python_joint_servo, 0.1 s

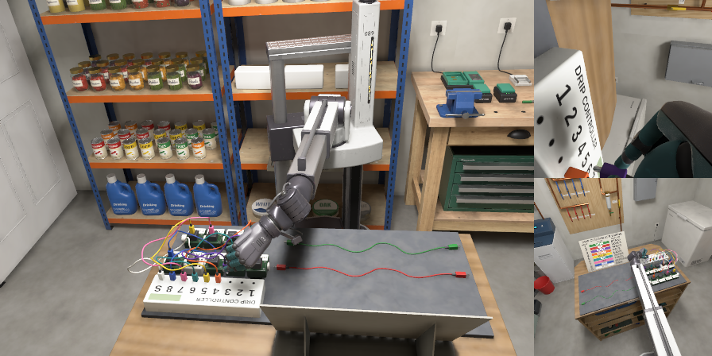R joints 18 96 275 -52 -58 -4, 814 -417 119, -29 -76 -59, 94 -35 0, 0, tips 16 40 121, 16 62 122, 7 32 69, -7 29 64, -17 31 56. Torso joints 555. Base. Camera 1678 -334 925, -84 4 -54, 9 99 -7
arm.servo_j([0.316, 1.668, 0.275, -0.913, -1.019, -0.061])
arm.gripper.move(0.000)
arm.move_thumb(0.016, 0.040, 0.121)
arm.move_index(0.016, 0.062, 0.122)
arm.move_middle(0.007, 0.032, 0.069)
arm.move_ring(-0.007, 0.029, 0.064)
arm.move_little(-0.017, 0.031, 0.056)
torso.move(0.555)
base.move(0.000, 0.000, 0.000)

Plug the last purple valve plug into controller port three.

arm.servo_j([0.314, 1.639, 0.270, -0.923, -1.003, -0.034])
arm.move_thumb(0.021, 0.069, 0.104)
arm.move_index(0.022, 0.031, 0.109)
arm.move_ring(-0.008, 0.029, 0.062)
arm.move_little(-0.016, 0.031, 0.058)
